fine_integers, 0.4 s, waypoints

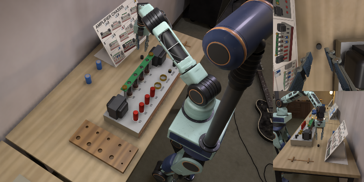R 537 -351 921, 0 1 -100, -97 -23 0, 40. Base. Camera -76 718 2040, 32 -52 -79, -85 -52 0
53668,-35077,92141,-24570,19437,57,3974,0,0,0

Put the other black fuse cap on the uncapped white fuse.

53930,-35151,88458,-24793,19078,-6,3974,2,-10,0
